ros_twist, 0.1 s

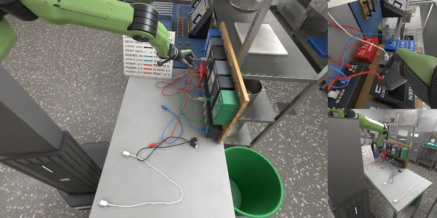R 237 -770 1040, -38 -70 -60, 89 -46 -3, 2, tips 11 33 125, 16 55 126, 6 45 63, -10 43 55. Base. Camera -481 -505 1628, 60 -9 -79, -11 -99 2

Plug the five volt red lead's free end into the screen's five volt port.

twist: {linear: {x: 0.102, y: -0.018, z: 0.018}, angular: {x: 0.17, y: 0.08, z: 0.50}}
gripper: {position: 0.000}
thumb: {thumb_x: 0.000, thumb_y: 0.000, thumb_z: 0.000}
index: {index_x: 0.000, index_y: 0.000, index_z: 0.000}
middle: {middle_x: 0.000, middle_y: 0.000, middle_z: 0.000}
ring: {ring_x: 0.000, ring_y: 0.000, ring_z: 0.000}
cmd_vel: {linear: {x: 0.000, y: 0.000}, angular: {z: 0.00}}
